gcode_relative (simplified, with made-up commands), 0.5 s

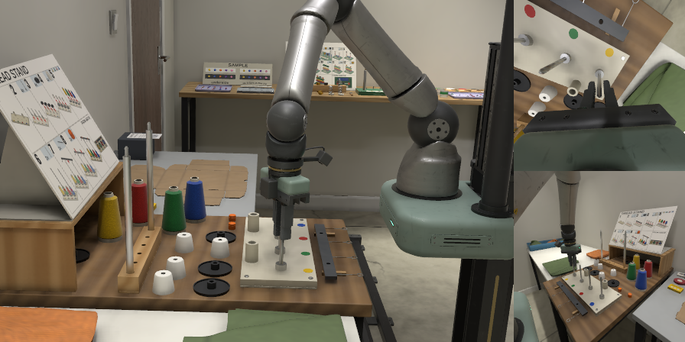R 396 291 901, 0 0 -100, -51 86 0, 15. Camera 442 1478 1353, 1 -96 -27, -100 -1 2

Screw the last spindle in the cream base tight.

G91 G1 X-0.3 Y-0.1 Z0.1 A-0.1 B-0.1 C13.3 S0.2
